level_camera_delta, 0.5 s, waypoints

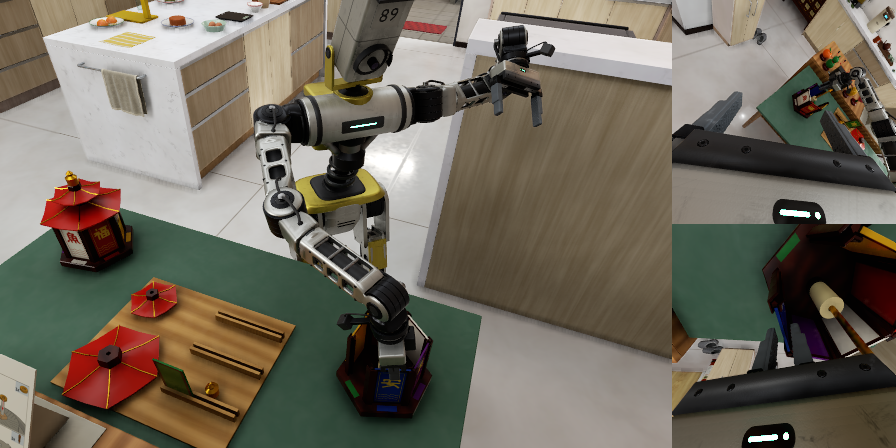R 141 790 514, 17 99 0, 3 0 100, 20. L 446 457 984, -2 59 -81, -92 -32 -21, 110. Base. Camera 953, 2 63 77, 100 -3 0

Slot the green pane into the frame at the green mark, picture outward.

R414464503502509526503 L500500500 B500500500
